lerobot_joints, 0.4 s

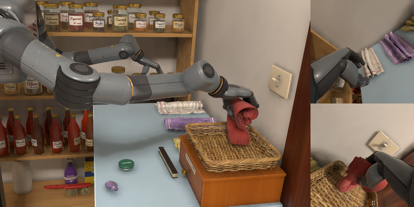R joints 52 53 -56 79 35 -33 45, 783 -239 230, 35 6 -93, 92 16 36, 22, tips 17 28 124, 25 66 125, 6 66 125, -14 61 121. L joints 8 39 -9 107 22 -68 30, 596 354 151, 8 0 -100, -99 -13 -8, 42, tips 16 -17 123, 26 -75 125, 6 -76 125, -15 -76 121. Torso joints 689. Base. Camera 342 -1144 630, 17 92 -36, 99 -16 4
{"right_j1.pos": 51.7, "right_j2.pos": 52.7, "right_j3.pos": -56.0, "right_j4.pos": 78.9, "right_j5.pos": 35.2, "right_j6.pos": -32.9, "right_j7.pos": 45.5, "right_grip.pos": 23, "right_thumb_x.pos": 16.6, "right_thumb_y.pos": 28.0, "right_thumb_z.pos": 123.7, "right_index_x.pos": 25.3, "right_index_y.pos": 66.4, "right_index_z.pos": 124.8, "right_middle_x.pos": 5.6, "right_middle_y.pos": 66.3, "right_middle_z.pos": 124.6, "right_ring_x.pos": -13.8, "right_ring_y.pos": 60.8, "right_ring_z.pos": 121.4, "left_j1.pos": 7.7, "left_j2.pos": 39.1, "left_j3.pos": -8.9, "left_j4.pos": 107.2, "left_j5.pos": 22.3, "left_j6.pos": -67.5, "left_j7.pos": 29.6, "left_grip.pos": 44, "left_thumb_x.pos": 16.4, "left_thumb_y.pos": -17.3, "left_thumb_z.pos": 123.4, "left_index_x.pos": 26.1, "left_index_y.pos": -75.2, "left_index_z.pos": 125.1, "left_middle_x.pos": 5.6, "left_middle_y.pos": -76.0, "left_middle_z.pos": 124.7, "left_ring_x.pos": -15.2, "left_ring_y.pos": -75.9, "left_ring_z.pos": 120.8, "t1.pos": 689.2, "forward.pos": 0.0, "left.pos": 0.0, "turn_left.pos": 0.0}

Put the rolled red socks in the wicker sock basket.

{"right_j1.pos": 48.4, "right_j2.pos": 51.6, "right_j3.pos": -55.1, "right_j4.pos": 78.4, "right_j5.pos": 30.9, "right_j6.pos": -30.9, "right_j7.pos": 47.4, "right_grip.pos": 20, "right_thumb_x.pos": 16.9, "right_thumb_y.pos": 29.5, "right_thumb_z.pos": 123.4, "right_index_x.pos": 25.3, "right_index_y.pos": 65.0, "right_index_z.pos": 124.3, "right_middle_x.pos": 5.6, "right_middle_y.pos": 65.6, "right_middle_z.pos": 124.0, "right_ring_x.pos": -14.0, "right_ring_y.pos": 61.1, "right_ring_z.pos": 121.3, "left_j1.pos": 7.7, "left_j2.pos": 39.1, "left_j3.pos": -8.9, "left_j4.pos": 107.2, "left_j5.pos": 22.3, "left_j6.pos": -67.5, "left_j7.pos": 29.6, "left_grip.pos": 44, "left_thumb_x.pos": 16.6, "left_thumb_y.pos": -17.5, "left_thumb_z.pos": 124.2, "left_index_x.pos": 25.8, "left_index_y.pos": -75.3, "left_index_z.pos": 125.0, "left_middle_x.pos": 5.6, "left_middle_y.pos": -75.5, "left_middle_z.pos": 124.7, "left_ring_x.pos": -14.9, "left_ring_y.pos": -75.5, "left_ring_z.pos": 120.7, "t1.pos": 689.1, "forward.pos": 0.1, "left.pos": 0.0, "turn_left.pos": 0.0}
